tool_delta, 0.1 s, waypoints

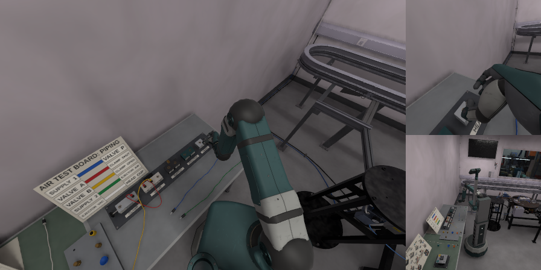R 17 798 537, -66 66 37, 51 3 86, 15, tips 17 25 106, 17 68 108, 7 43 74. Base. Head 18 55. Camera 1817, 0 82 58, 100 0 0

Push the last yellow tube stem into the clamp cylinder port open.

R499500500499500500499t500500500i500500500m500500500 B500500646 E500499
